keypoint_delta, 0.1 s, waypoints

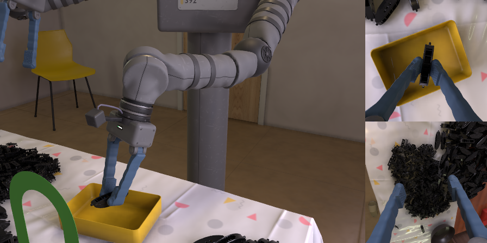R -380 145 787, -16 94 -30, -30 -34 -89, 80. L -139 380 592, -28 94 -21, -66 -3 75, 14. Camera 436, 0 35 94, 100 0 0

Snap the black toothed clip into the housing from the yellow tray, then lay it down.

R500501500498500499498499500 L498532502513501485494499507
